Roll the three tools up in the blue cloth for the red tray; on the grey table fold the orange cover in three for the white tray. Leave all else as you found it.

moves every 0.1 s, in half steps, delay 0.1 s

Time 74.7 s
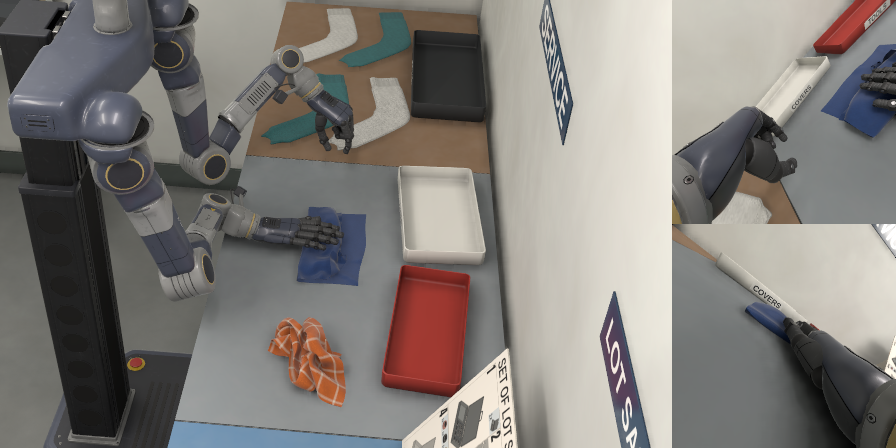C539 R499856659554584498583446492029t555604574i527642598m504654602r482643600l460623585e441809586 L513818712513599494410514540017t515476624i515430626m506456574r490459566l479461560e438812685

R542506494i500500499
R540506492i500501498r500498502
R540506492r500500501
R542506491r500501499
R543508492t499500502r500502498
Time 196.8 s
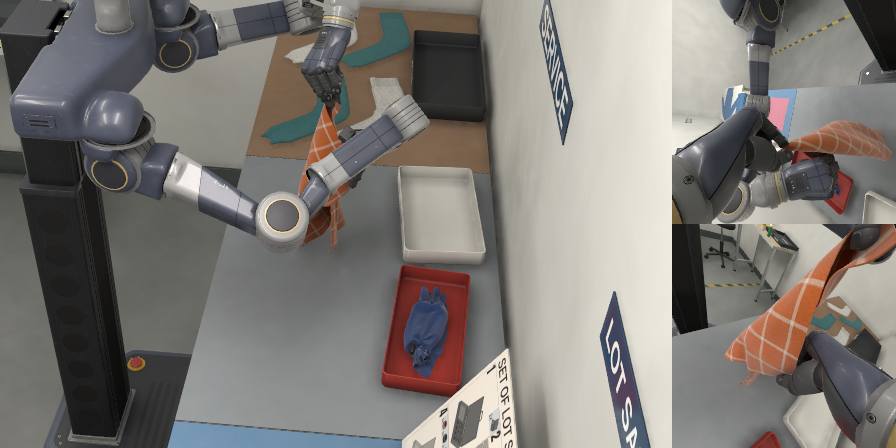C539 R519781629488599494455500589000t512540624i517550625m506545563r490543556l478542551e486756563 L508737633532593483567491574000t513462625i517450625m506455562r490457556l478458551e491732717

R516486507502534496500 L506502545493464504500
R516486507502534496500 L506502545491464505500e473516552
R518486506502534493500i502489496e494498481 L508504543491464505500e469514550
R517486504502534493500e493498480 L508502540493466504500e468514546
R517486504503534495500e494500484 L507502539493466504500e469514544
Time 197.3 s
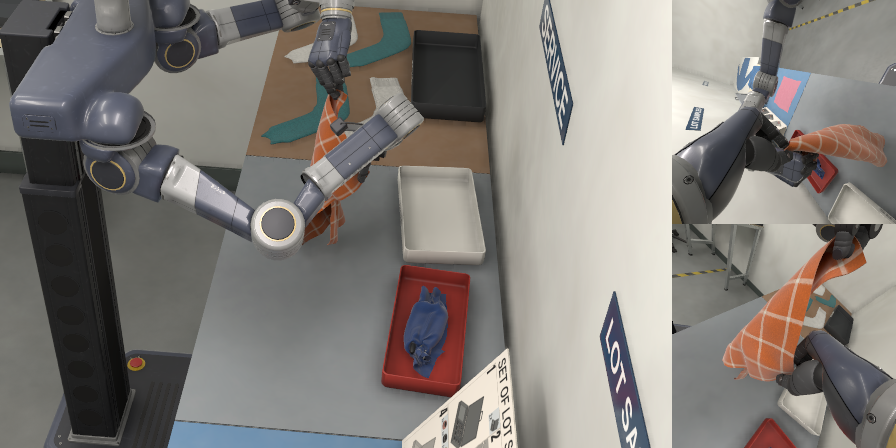C539 R524777631492600499485500599000t512540624i518550625m506545563r490543556l478542551e484757558 L510738645533594487539499592000t513462625i517450625m506455562r490457556l478458551e484736731

R515486506503534495500e494500484 L506504542492464506500
R515486506503534495500t503513496 L509504542492464506500
R512486505502534496500 L511504541493466504500
R508484506502534496500 L516504541493466504500
R502482506502534493500 L522506542493466504500
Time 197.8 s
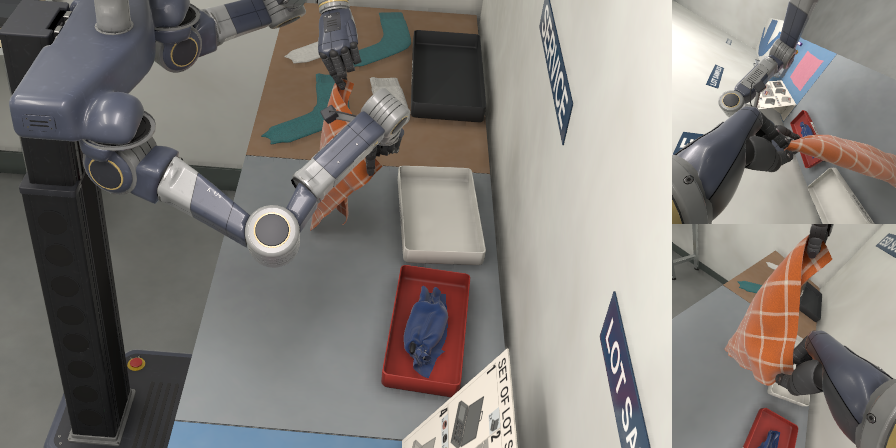C539 R529774633496600503518498598000t513540625i519550625m506545563r490543556l478542551e483757554 L514739656532594491506508599000t514462625i517450625m506455562r490457556l478458551e475741741

R497482505502534493500 L526506541493464504500
R494482505503532495500 L528506539493464504500e471504525
R494482505503532495500 L529506541493464504500
R494482508500534494500 L529508541493466504500
R494482508500534494500e501482492 L529508541493466504500
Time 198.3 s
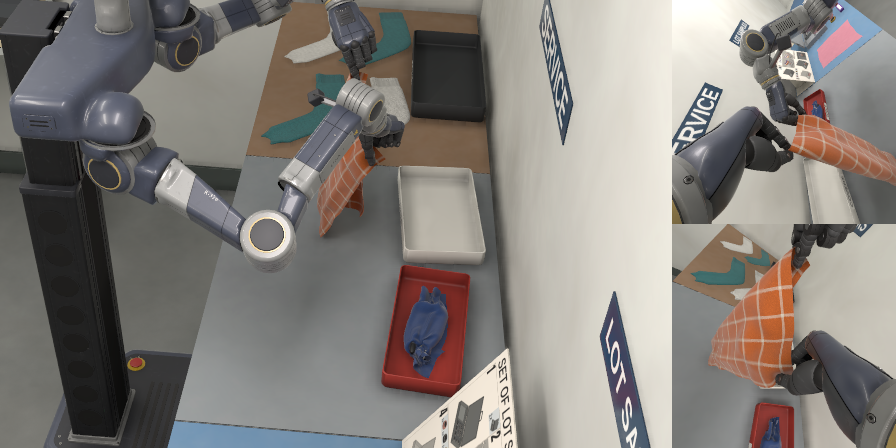C539 R529769635503600505548494588000t513540625i519550625m506545563r490543556l478542551e482756551 L522742668531595494472515595000t514462625i517450625m506455562r490457556l478458551e467743747

R495482507503534495500 L529508541494464505500
R497482505503534495500 L529506541493464504500
R495480507502534496500 L528508539493466504500
R501480510502534496500 L524508537493464504500e482496510
R505480512502534496500 L520510536493464504500e481494511
